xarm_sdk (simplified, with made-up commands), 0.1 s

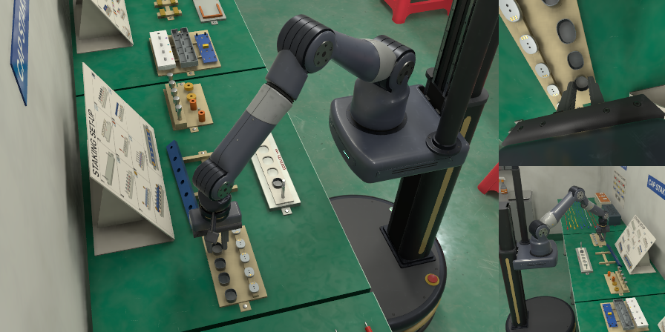R 567 264 830, 1 0 -100, 100 1 1, 25. Base. Camera 698 1082 1925, -18 -68 -71, -97 25 0
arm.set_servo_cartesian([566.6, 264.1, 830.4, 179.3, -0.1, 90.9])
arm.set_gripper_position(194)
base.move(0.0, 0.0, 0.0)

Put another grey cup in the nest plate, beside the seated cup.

arm.set_servo_cartesian([555.4, 252.8, 852.3, 179.3, -0.2, 90.8])
arm.set_gripper_position(0)
